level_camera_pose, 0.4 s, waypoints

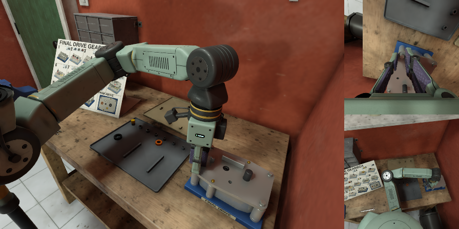R 75 337 303, 1 100 -1, 30 1 95, 17. Base. Camera 432, 2 54 84, 100 -4 0
R519584326501600499530501595017 B500500500

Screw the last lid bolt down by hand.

R519584326500600500445500583018
